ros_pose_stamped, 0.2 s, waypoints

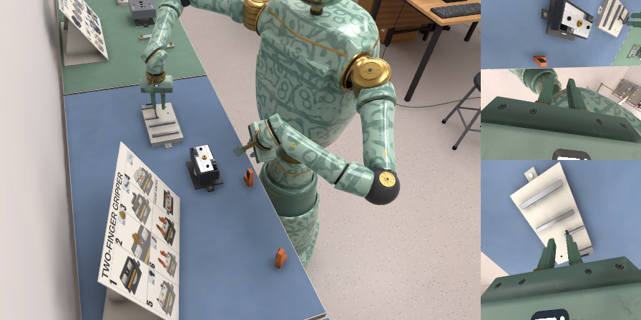R 388 -373 92, 1 1 -100, 83 -55 0, 21. L 328 92 201, -19 -53 -82, -28 -78 57, 25. Base. Camera 948 716 1040, -47 -52 -71, -78 62 7
right_pose: {position: {x: 0.3877, y: -0.3725, z: 0.0916}, orientation: {x: -0.880, y: -0.474, z: -0.008, w: 0.004}}
right_gripper: {position: 0.0213}
left_pose: {position: {x: 0.3280, y: 0.0920, z: 0.2015}, orientation: {x: 0.941, y: -0.162, z: -0.051, w: 0.293}}
left_gripper: {position: 0.0253}
base: {forward: 0.0000, left: 0.0000, turn_left: 0.000}

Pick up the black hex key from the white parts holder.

right_pose: {position: {x: 0.3850, y: -0.4074, z: 0.0714}, orientation: {x: -0.846, y: -0.534, z: -0.006, w: 0.000}}
left_pose: {position: {x: 0.3284, y: 0.0920, z: 0.2013}, orientation: {x: 0.941, y: -0.162, z: -0.051, w: 0.293}}
base: {forward: 0.0000, left: -0.0001, turn_left: 0.000}
